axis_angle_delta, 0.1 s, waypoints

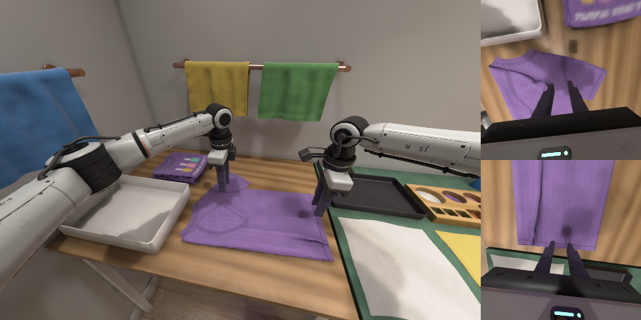R 526 -166 842, 0 0 -100, 100 -1 0, 32. L 574 149 842, 0 0 -100, 100 -1 0, 34. Base. Head 10 35. Camera 157 16 1257, 81 14 -57, 18 -98 0

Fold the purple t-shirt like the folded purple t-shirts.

right position: 0.3 0.1 0.6; rotation: -0.12 0.99 0.06 0.3
left position: 0.1 0.0 0.6; rotation: 0.10 -0.90 -0.43 0.3
base: 0.0 0.0 0.0
head: 0.1 -0.1
